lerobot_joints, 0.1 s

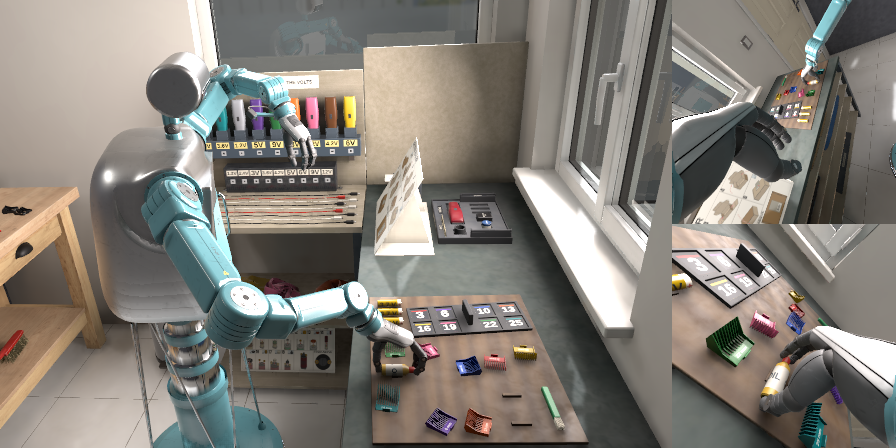R joints 48 64 -68 102 30 -52 68, 501 -373 28, 0 0 -100, 97 -22 0, 68, tips 15 7 125, 22 89 126, 3 91 125. L joints 140 63 -112 132 108 -54 13, 372 160 353, 0 0 -100, -58 82 0, 30, tips 15 -24 125, 21 -69 125, 4 -69 125. Torso joints 328. Base. Camera 219 -1330 878, 15 89 -44, 98 -19 -5
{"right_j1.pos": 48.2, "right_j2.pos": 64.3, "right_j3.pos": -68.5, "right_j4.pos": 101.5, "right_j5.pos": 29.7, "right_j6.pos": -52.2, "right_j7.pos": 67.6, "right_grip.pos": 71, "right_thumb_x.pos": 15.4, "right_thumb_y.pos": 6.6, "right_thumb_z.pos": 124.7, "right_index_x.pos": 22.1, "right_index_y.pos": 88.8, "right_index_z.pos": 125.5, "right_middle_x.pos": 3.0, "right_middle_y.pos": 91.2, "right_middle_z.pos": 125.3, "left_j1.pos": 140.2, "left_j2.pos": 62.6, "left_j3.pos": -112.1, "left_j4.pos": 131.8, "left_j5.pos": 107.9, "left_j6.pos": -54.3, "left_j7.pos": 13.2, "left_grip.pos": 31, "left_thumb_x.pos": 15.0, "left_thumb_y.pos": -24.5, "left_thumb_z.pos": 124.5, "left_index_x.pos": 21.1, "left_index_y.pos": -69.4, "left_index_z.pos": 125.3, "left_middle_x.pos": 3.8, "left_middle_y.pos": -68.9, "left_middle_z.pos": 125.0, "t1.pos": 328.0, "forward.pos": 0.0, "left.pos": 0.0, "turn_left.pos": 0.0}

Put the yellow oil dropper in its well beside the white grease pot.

{"right_j1.pos": 48.6, "right_j2.pos": 64.7, "right_j3.pos": -68.3, "right_j4.pos": 102.2, "right_j5.pos": 30.3, "right_j6.pos": -52.8, "right_j7.pos": 67.3, "right_grip.pos": 56, "right_thumb_x.pos": 15.1, "right_thumb_y.pos": 18.3, "right_thumb_z.pos": 124.2, "right_index_x.pos": 20.8, "right_index_y.pos": 82.2, "right_index_z.pos": 125.8, "right_middle_x.pos": 3.8, "right_middle_y.pos": 85.2, "right_middle_z.pos": 125.1, "left_j1.pos": 140.2, "left_j2.pos": 62.6, "left_j3.pos": -112.1, "left_j4.pos": 131.8, "left_j5.pos": 107.9, "left_j6.pos": -54.3, "left_j7.pos": 13.2, "left_grip.pos": 31, "left_thumb_x.pos": 15.2, "left_thumb_y.pos": -23.8, "left_thumb_z.pos": 124.6, "left_index_x.pos": 21.1, "left_index_y.pos": -68.8, "left_index_z.pos": 125.3, "left_middle_x.pos": 3.8, "left_middle_y.pos": -69.0, "left_middle_z.pos": 125.0, "t1.pos": 328.0, "forward.pos": 0.1, "left.pos": 0.0, "turn_left.pos": 0.0}
